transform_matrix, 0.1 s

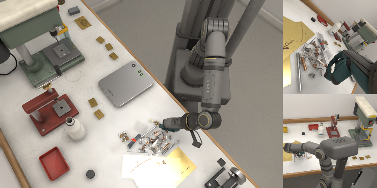R 414 -129 47, -5 -8 -100, -14 -99 9, 0, tips 15 33 90, 16 45 92, 6 38 53. Camera 746 -218 953, -47 -4 -88, -12 99 2
matrix: 0.989 -0.142 -0.052 0.414 -0.145 -0.986 -0.082 -0.129 -0.039 0.089 -0.995 0.047; gripper: 0.000; thumb: 0.015 0.033 0.090; index: 0.016 0.045 0.092; middle: 0.006 0.038 0.053

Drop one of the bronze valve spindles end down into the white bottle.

matrix: 0.982 -0.022 -0.189 0.417 -0.039 -0.996 -0.085 -0.149 -0.186 0.091 -0.978 0.087; thumb: 0.016 0.039 0.087; index: 0.017 0.039 0.089
